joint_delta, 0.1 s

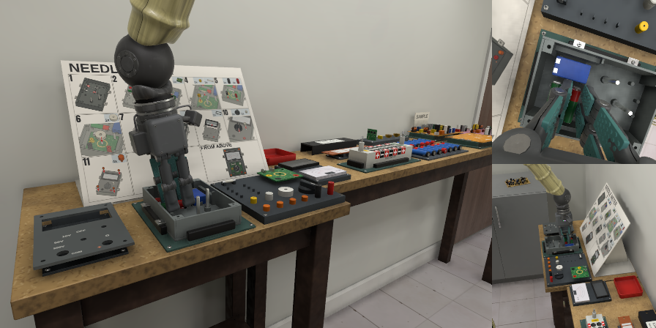R joints 140 -12 7 107 -8 -37 127, 696 -110 17, -5 -17 -98, -96 30 0, 17. Torso joints 537. Camera 268 216 219, 61 -75 -26, -77 -64 2

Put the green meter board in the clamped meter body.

R503500501499501496499511
